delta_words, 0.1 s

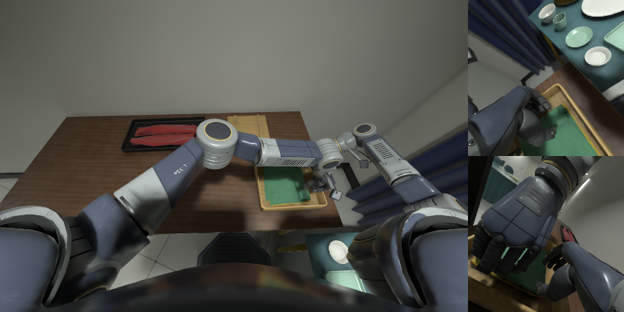R 295 590 330, -30 95 -6, -95 -31 -4, 37, tips 15 21 124, 21 73 126, 4 73 125, -12 73 122, -27 75 109. L 299 590 225, -29 96 0, -96 -29 -4, 36, tips 15 -21 124, 21 -72 125, 4 -73 125, -12 -73 122, -28 -75 109. Base. Head 0 57. Camera 672, 0 84 54, 100 0 0

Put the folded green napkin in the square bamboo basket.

R left 1 up 5 tipaway 0 open 1t500499500i500501500m500500500r500501500l500501500 L left 1 up 4 tipaway 0 open 2t500501500i500499500m500499500r500499500l500499500
